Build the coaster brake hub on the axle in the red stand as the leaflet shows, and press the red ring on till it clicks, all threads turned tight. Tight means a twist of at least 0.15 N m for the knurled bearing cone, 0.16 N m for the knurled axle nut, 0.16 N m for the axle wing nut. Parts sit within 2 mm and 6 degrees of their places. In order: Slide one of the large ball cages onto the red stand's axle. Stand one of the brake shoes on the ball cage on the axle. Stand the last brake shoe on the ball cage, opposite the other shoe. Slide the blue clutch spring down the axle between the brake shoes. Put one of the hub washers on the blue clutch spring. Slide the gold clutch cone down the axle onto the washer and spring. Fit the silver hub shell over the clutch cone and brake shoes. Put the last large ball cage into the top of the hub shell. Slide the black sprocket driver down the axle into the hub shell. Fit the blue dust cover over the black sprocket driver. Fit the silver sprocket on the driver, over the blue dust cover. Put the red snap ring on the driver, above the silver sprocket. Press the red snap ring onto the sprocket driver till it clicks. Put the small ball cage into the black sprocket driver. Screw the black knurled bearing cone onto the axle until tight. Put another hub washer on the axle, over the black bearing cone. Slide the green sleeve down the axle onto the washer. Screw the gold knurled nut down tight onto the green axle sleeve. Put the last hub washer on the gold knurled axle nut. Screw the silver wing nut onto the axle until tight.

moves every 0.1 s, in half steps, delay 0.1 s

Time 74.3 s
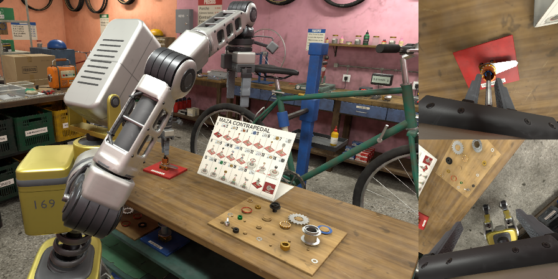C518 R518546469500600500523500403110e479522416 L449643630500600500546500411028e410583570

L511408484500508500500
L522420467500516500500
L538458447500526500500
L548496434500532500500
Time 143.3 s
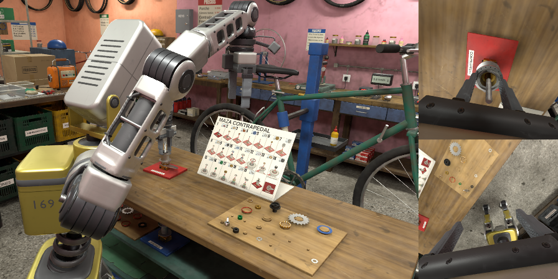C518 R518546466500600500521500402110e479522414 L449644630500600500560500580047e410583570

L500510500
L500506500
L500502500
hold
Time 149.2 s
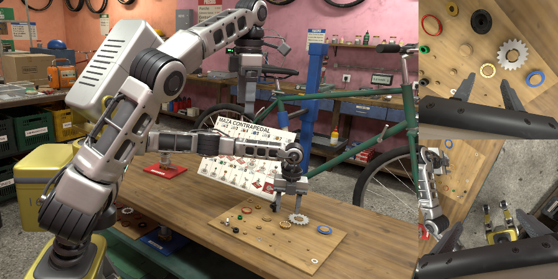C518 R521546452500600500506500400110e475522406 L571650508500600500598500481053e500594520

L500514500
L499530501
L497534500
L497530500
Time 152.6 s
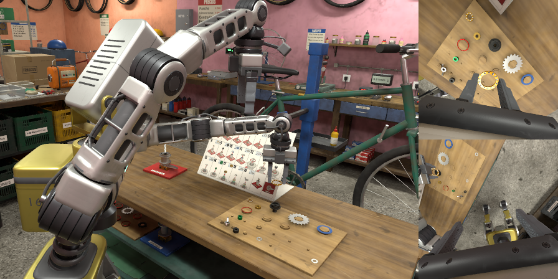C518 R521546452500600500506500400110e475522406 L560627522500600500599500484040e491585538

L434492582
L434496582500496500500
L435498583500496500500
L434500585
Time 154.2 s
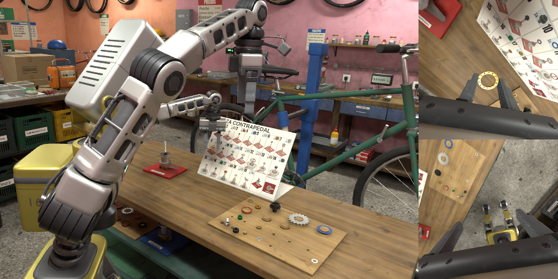C518 R521546452500600500506500400110e475522406 L503622595500600500600500495040e437583570

L435498583
L438498581501496501500
L441498575
L455498557
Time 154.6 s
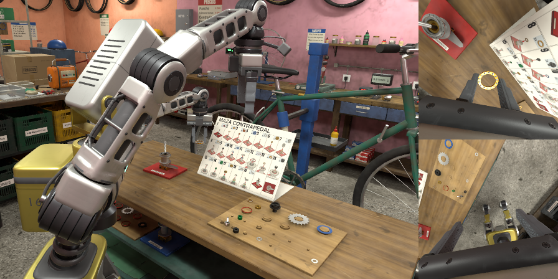C518 R521546452500600500506500400110e475522406 L489622613500600499600500498040e433582570

L471498540500498500500
L486500521
hold
L500500500
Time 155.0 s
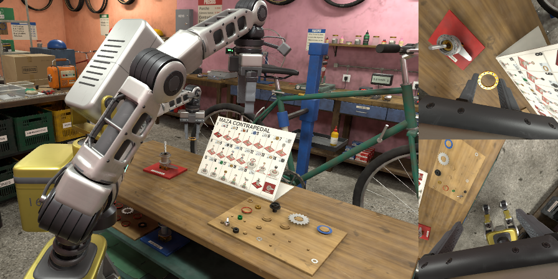C518 R521546452500600500506500400110e475522406 L482622622500600499600500499040e435582570

hold
B500500501
B500500511
B500500529
L497500503 B500500545
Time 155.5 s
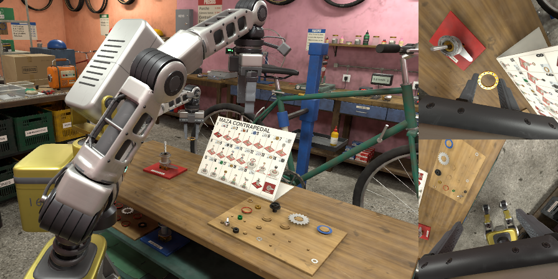C518 R521546453500600500507500400110e475522407 L480622623500600500600500500040e433582570

R498500504 B500500551
L497500500 B500500546
B500500532
R501500497 L502500499 B500500514
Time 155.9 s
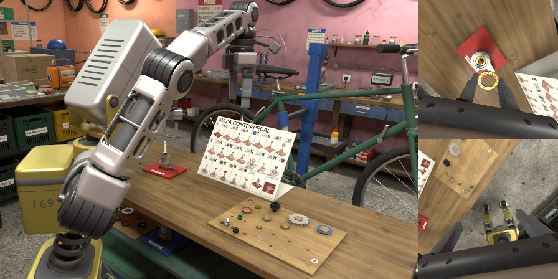C518 R518546467500600500521500402110e479522415 L453622629500600499599500514040e415582570

L506500498
hold
hold
hold
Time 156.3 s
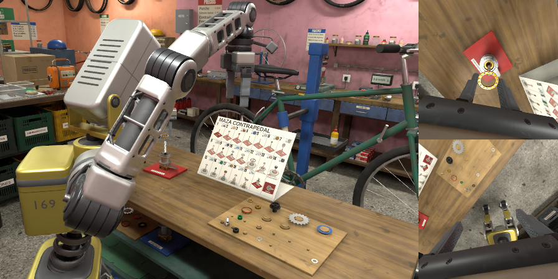C518 R517546469500600500524500403110e479522416 L449622630500600499599500517040e412582570

hold
R502500499
hold
hold
L500502500
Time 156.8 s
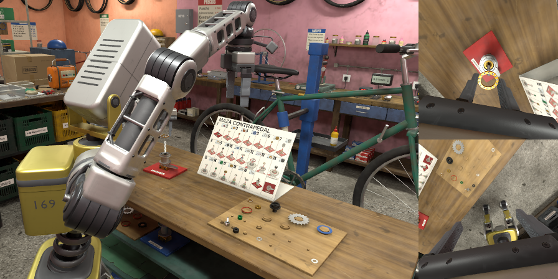C518 R517546469500600500524500403110e480522416 L449622630500600499599500517040e412582570

L500518500
L500536500
L501556502
L501568502502500499500
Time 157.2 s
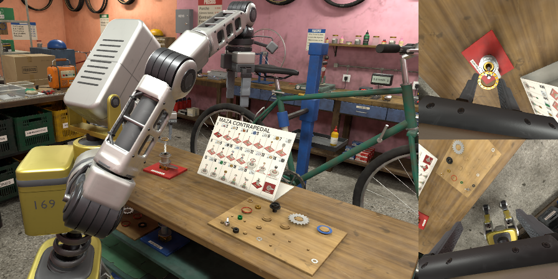C518 R517546469500600500524500403110e480522416 L449627630500600499599500517040e411582570

L500564500
L500550500
L500534500
L500520500
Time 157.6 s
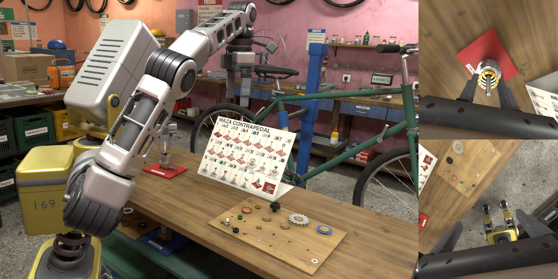C518 R517546469500600500524500403110e480522416 L449640630500600500599500517040e409583570

L500510500
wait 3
L500500500
L502502499
hold
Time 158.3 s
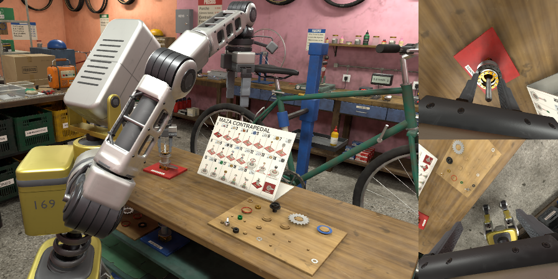C518 R517546469500600500524500403110e480522416 L449642630500600500599500517040e409584570

L500502500
hold
hold
L500504500
L500510500
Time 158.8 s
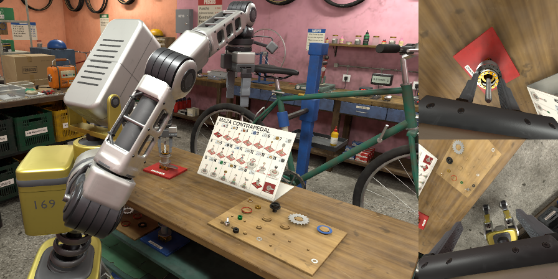C518 R517546469500600500524500403110e480522416 L449643630500600500599500517040e409584570

hold
hold
hold
L500500500500500500513
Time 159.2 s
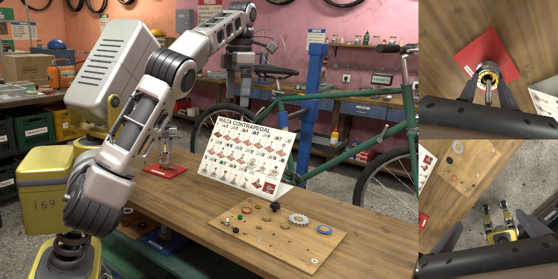C518 R517546469500600500524500403110e480522416 L449644630500600500599500517040e409584570

hold
hold
hold
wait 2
L500478500
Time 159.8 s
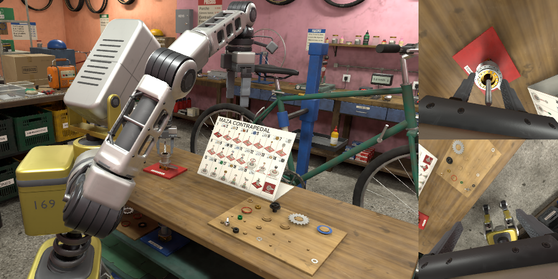C518 R517546469500600500524500403110e480522416 L449644630500600500599500517053e409584570

L502452499
L507426496500502500500
L516416488501504502493
L541436467503512501500
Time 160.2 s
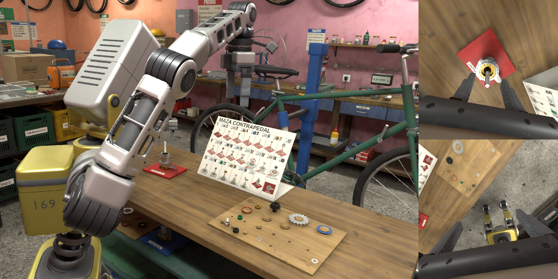C518 R517546469500600500524500403110e480522416 L450632629500600500599500516053e409583570

L566464447503518501500
L576490438506520501500
L582508434506522501500
L582516434504522500500
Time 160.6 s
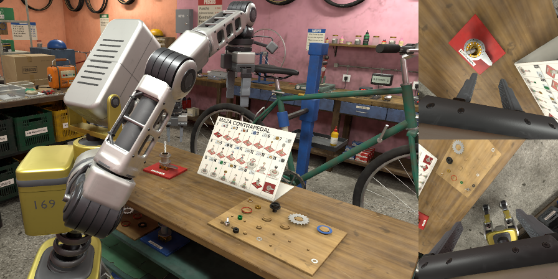C518 R517546469500600500524500403110e480522416 L464625618500600504600500503046e410583570

L584516435504522500500
L584514435504522500500
L582514434504522500500
L582516434503522498500
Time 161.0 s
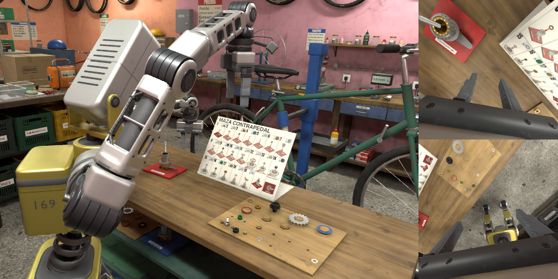C518 R517546469500600500524500403110e480522416 L484629602501600508599501484046e418585570

L582516434505522497500e548508501
L582514434506522498500e553506497
L583512436505522497500
L584514435503522498500
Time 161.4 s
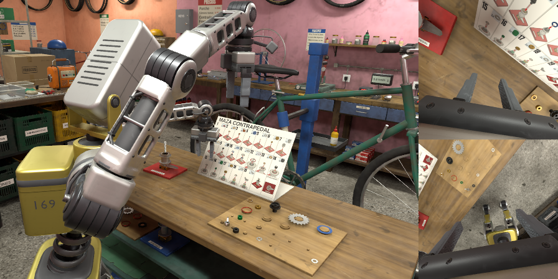C518 R517546469500600500524500403110e480522416 L500632589503599512595500469046e426587570

L582516434503522498500
L582514434505522497500
L582514434505522497500
L584514435505522497500
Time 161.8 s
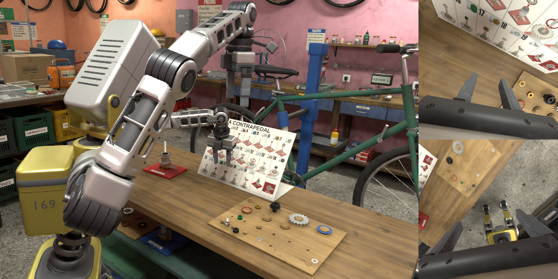C518 R517546469500600500524500403110e480523416 L518635575507599514589500454046e441590567

L584514435505522497500
L583514433505522497500
L583514433505522497500
L583514433504522495500
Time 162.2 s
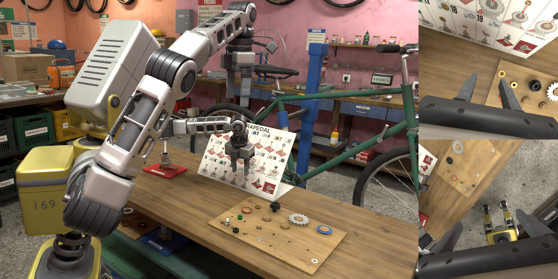C518 R517546469500600500524500403110e480523416 L537638560512598516580500440046e457592560

L583514433504522495500
L582518434504522495500
L580524435504520495500
L572532442502516496500
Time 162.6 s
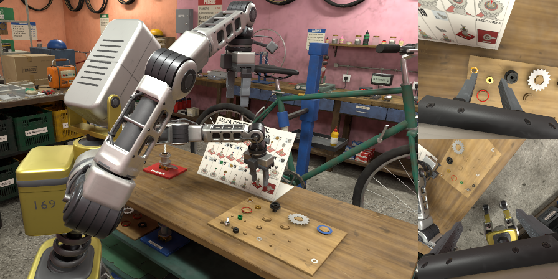C518 R517546469500600500524500403110e480523416 L555642546517597516569500427046e472593549

L562538452501510497500
L544538465501506497500
L528532477
L512518490
